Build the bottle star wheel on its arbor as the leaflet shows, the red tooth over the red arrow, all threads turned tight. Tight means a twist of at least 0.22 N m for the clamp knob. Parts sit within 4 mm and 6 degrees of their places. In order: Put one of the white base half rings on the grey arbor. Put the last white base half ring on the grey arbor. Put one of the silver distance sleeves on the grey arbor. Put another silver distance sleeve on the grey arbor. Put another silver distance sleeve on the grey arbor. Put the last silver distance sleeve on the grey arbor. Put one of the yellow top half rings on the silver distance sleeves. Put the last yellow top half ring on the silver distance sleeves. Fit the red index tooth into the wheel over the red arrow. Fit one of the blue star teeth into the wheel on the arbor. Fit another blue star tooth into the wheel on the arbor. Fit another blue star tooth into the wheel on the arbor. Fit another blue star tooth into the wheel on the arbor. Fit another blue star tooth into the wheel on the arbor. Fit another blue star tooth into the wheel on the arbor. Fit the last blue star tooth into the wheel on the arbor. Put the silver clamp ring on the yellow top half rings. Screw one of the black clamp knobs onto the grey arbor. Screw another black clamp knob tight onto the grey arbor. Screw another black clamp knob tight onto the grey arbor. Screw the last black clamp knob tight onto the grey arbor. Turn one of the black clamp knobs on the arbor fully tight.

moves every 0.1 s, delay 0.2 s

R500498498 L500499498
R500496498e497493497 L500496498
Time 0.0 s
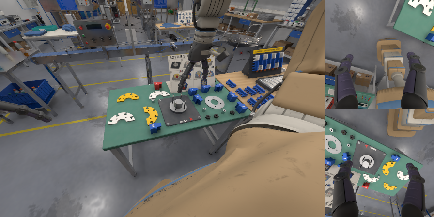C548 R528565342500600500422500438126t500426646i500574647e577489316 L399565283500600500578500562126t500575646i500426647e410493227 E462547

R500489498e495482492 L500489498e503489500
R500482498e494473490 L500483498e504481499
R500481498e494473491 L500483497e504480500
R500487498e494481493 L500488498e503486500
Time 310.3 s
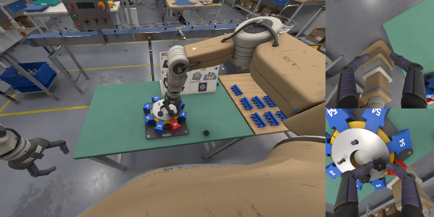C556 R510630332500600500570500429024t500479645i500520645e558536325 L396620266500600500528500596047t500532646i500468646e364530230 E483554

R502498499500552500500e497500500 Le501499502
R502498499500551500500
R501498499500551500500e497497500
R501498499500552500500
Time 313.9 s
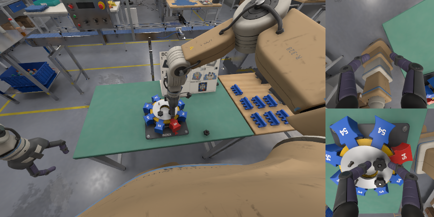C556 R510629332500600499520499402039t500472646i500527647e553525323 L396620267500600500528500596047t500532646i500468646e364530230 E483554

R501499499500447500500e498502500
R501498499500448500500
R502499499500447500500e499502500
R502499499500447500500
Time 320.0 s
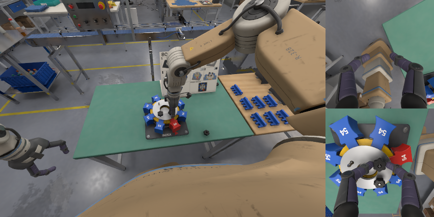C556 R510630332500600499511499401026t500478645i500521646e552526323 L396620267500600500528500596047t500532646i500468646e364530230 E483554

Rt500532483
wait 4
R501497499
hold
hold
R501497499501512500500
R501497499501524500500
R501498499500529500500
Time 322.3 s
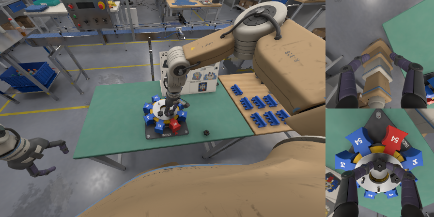C556 R510630332500600500433500426024t500479645i500520646e555530324 L396620266500600500528500596047t500532646i500468646e363530230 E483554

R501498499500523500500
R501498499501523500500
R501498499500521500500
R501498499500519500500
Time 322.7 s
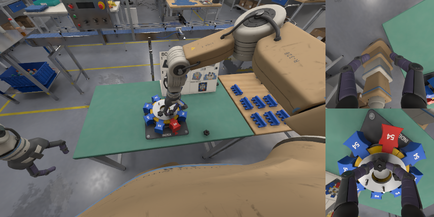C556 R510630332500600500419500442024t500479645i500520646e556532324 L396620266500600500528500596047t500532646i500468646e363530230 E483554

R501498499500515500500
R501498499500510500500
R501498499500506500500
hold
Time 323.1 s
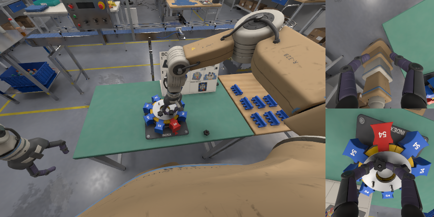C556 R510630332500600500406500465024t500479645i500520646e556533324 L396620266500600500528500596047t500532646i500468646e363530230 E483554

hold
R501498499500513500500
R501498499500524500500e499502500
R501498499500524500500
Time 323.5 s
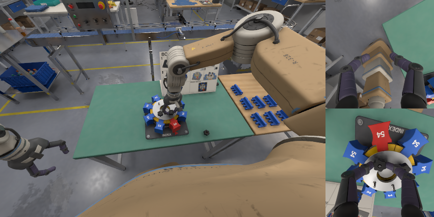C556 R510630332500600500405500468024t500479645i500520646e556534324 L396620266500600500528500596047t500532646i500468646e363530230 E483554

R501498499501520500500
R501498499501516500500
R501498499500511500500
R501498499500506500500
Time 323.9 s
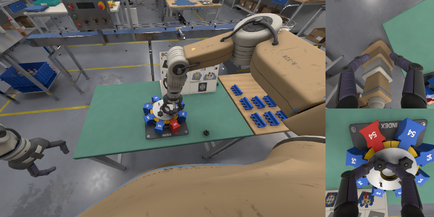C556 R510630332500600500400500498024t500479645i500520646e557535324 L396620266500600500528500596047t500532646i500468646e363530230 E483554

hold
R501498499500502500500
hold
R501498499500504500500
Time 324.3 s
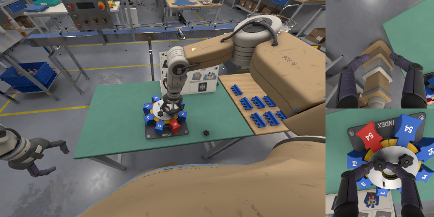C556 R510630332500600500400500507024t500479645i500520646e557536324 L396620266500600500528500596047t500532646i500468646e363530230 E483554

R501498499500512500500
R501498499500521500500
R501498499500523500500
R501498499500520500500
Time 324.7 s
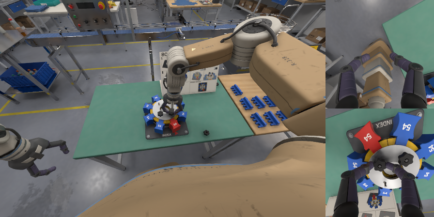C556 R510630332500600500402500517025t500479645i500520646e557536324 L396620266500600500528500596047t500532646i500468646e363530230 E483554

R501498499500515500500
R501498500500511500500
R501498500500507500500
hold
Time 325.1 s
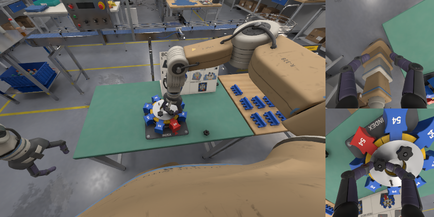C556 R510630332500600500408500540025t500479645i500520646e557538325 L396620266500600500528500596047t500532646i500468646e363530230 E483554

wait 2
Rt500525488i500464481
Rt500509497i500486496
Rt500499500i500501500
Rt500497500i500503500
Rt500497500i500504500
Rt500498500
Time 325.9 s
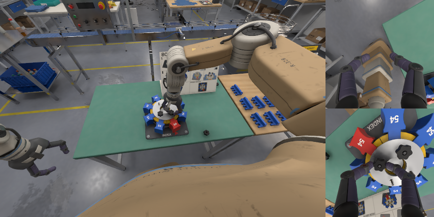C556 R509630332500600500410500543028t500477645i500521646e557538325 L396620267500600500528500596047t500532646i500468646e363530230 E483554

hold
Ri500502500
R502498499t500499500i500502500
R502490499t500498500i500502500e499487500
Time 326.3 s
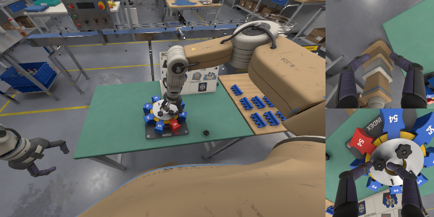C556 R509630332500600500410500544034t500474645i500525646e557538325 L396620266500600500528500596047t500532646i500468646e363530230 E483554

R502482498t500498501e499479499
R505479497500495500500e504480499
R510482496500488500500t500498500i500502500e508486499
R519490493500476500500t500498500e517491500
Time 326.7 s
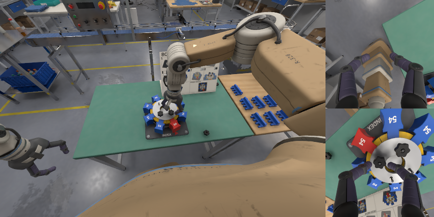C556 R510626332500600500410500544038t500473645i500527646e558533324 L396620266500600500528500596047t500532646i500468646e363530230 E483554

R527498489500464500500e524493500
R531504487500459500500e525495499
R533506487500457500500e525497498
R533509487499456500500
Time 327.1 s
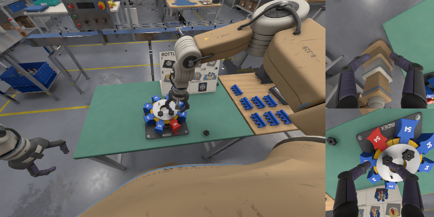C556 R517622329500600501401500511041t500471646i500529646e565528324 L396620267500600500528500596047t500532646i500468646e364530230 E483554

R532511487499456499500
R532514487500456499500
R532516487500456500500
R534517487500455500500
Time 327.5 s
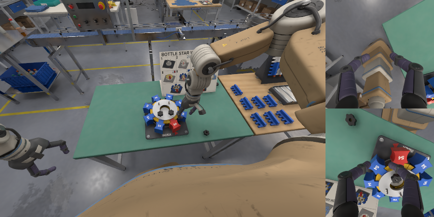C556 R531626324500600500415500448042t500470646i500529646e577528324 L396620267500600500528500596047t500532646i500468646e363530230 E483554

R534517487500455500500e530515492
R533517487500455500500e532522490
R532517486500455500500e531520489
R532516487500456500500e529516486 Le500498502
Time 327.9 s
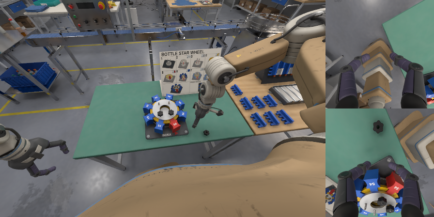C556 R545633319500600500464500407042t500470646i500529646e589532321 L396619267500600500528500596047t500532646i500468646e363530230 E483554

R531517488500458500500e528517484
R526513490501465500500e523513485
R518509492501475500500
R509504495501486500500
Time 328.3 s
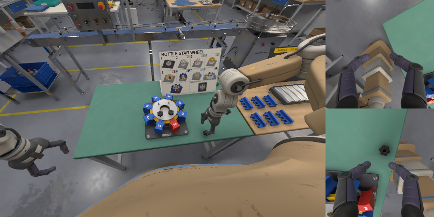C556 R558641314500600499529499404042t500470646i500529646e603541315 L396620267500600500528500596047t500532646i500468646e363530230 E483554

hold
hold
hold
hold
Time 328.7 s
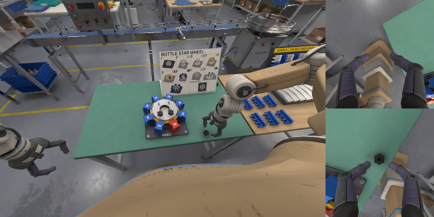C556 R563644313500600500551500414042t500470646i500529646e607543312 L396620267500600500528500596047t500532646i500468646e363530231 E483554

hold
R500499499
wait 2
R500508499500499500500
R499517499
R499519499e497518500
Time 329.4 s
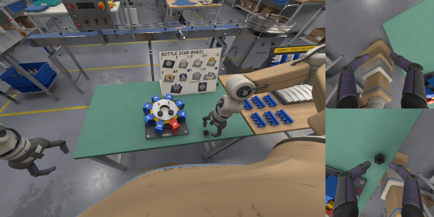C556 R563645313500600500551500414042t500470646i500529646e607543312 L396620267500600500528500596047t500532646i500468646e363530231 E483554

R500516500500500500500t500506500i500495500
R501510499t500512500i500489500
Rt500512500i500489500
R500500499t500503499i500495499
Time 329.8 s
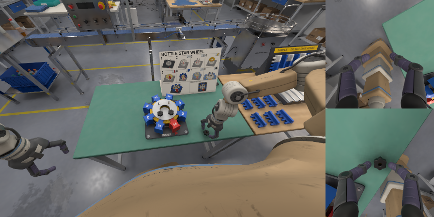C556 R562652313500600500551500414037t500473646i500527646e606549312 L396620267500600500528500596047t500532646i500468646e363530230 E483554

Rt500510496i500483494
Rt500518492i500471487
R501499499t500522490i500467484
Rt500524490i500466484
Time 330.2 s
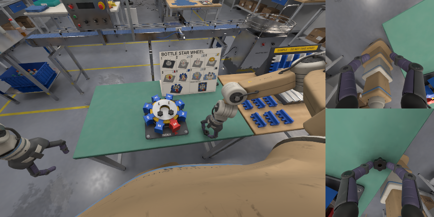C556 R562653313500600500551500414029t500478646i500523646e605549313 L396620267500600500528500596047t500532646i500468646e363530231 E483554

Rt500521492i500470487
Rt500514495i500478492
Rt500510497i500484495
R500497499t500510497
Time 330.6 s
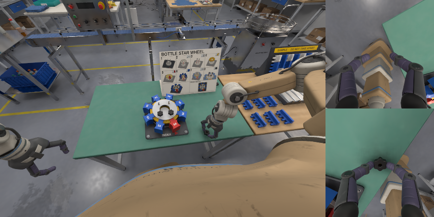C556 R563653313500600500551500414027t500479645i500522646e605550312 L396620267500600500528500596047t500532646i500468646e363530230 E483554

R500490499
R498483500500498500500
R493479504500492500500
R486476509500485499500
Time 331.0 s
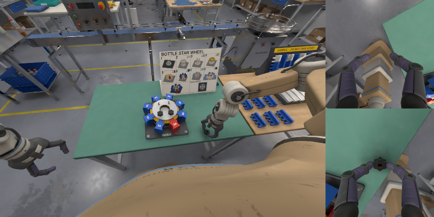C556 R562651313500600500552500414028t500478646i500523646e606549312 L396620267500600500528500596047t500532646i500468646e363530230 E483554

R477471516500475499500
R468467522500467500500t500512496i500482494
R464467524500462500500t500514495i500479493
R462469525500459500500t500517494i500475491
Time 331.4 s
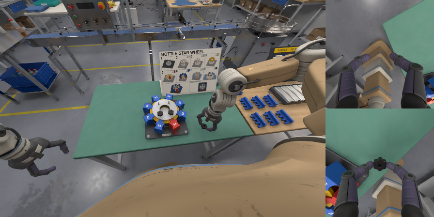C556 R555640318500600500574500433028t500478646i500523646e601543316 L396620267500600500528500596047t500532646i500468646e363530231 E483554

R461472526500458500500t500519493i500472489e460477514
R462477526500459500500t500521491i500469486
R462481526500459500500t500523490i500467484
R462484526500459500500
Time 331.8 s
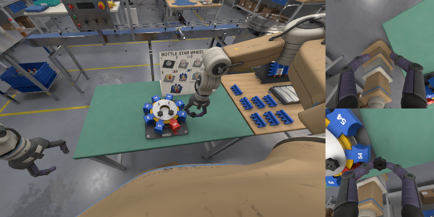C556 R538628329500600500599500488027t500478646i500522646e587534322 L396620267500600500528500596047t500532646i500468646e363530230 E483554

R462486526501458500500
R462490526501458501500
R463494526501459501500
R465497524501461501500
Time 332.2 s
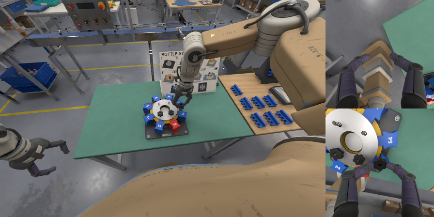C556 R521622340501600500588499547027t500479645i500522646e568528324 L396620266500600500528500596047t500532646i500468646e363530230 E483554

R475504517501472501500
R486509510501483500500
R496507504501492500500
Rt500520492i500470487
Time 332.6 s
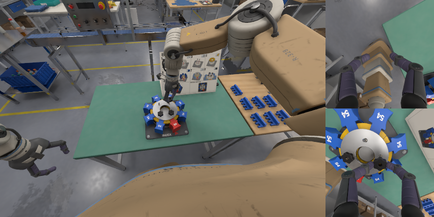C556 R508623349500600500556500583027t500479645i500522646e551528323 L396620266500600500528500596047t500532646i500468646e364530230 E483554

R502499499t500514495i500479492
Rt500510497i500484495
hold
Ri500484495
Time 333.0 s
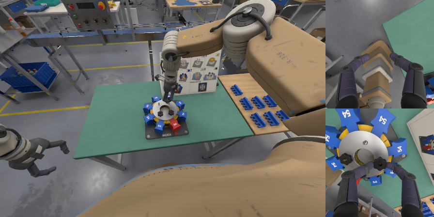C556 R507624350500600500552500586027t500478645i500522646e548529322 L396620266500600500528500596047t500532646i500468646e363530230 E483554

hold
R503499498
hold
R502499499
hold
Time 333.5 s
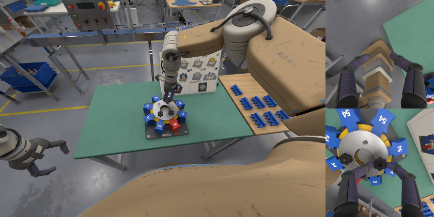C556 R507624350500600500552499585028t500478646i500522646e548529322 L396620266500600500528500596047t500532646i500468646e364530230 E483554

hold
R502501498500494500500
R503503497500489500500
R503503497500491500500
R502503499
